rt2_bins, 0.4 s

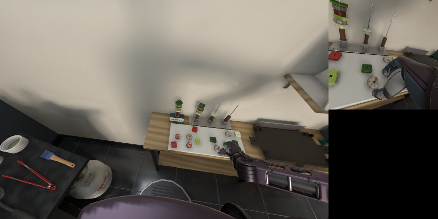R 366 -269 56, 22 26 -94, 82 -58 3, 33, tips 13 8 104, 13 71 105, 6 37 62, -8 34 56, -18 33 50. Base. Head 8 52. Camera 124 7 647, 61 9 -79, 14 -99 0

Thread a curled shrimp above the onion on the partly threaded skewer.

0 134 136 110 128 128 128 150 128 128 128 128 128 128 128 128 128 128 128 128 128 128 128 128 128 128 128 128
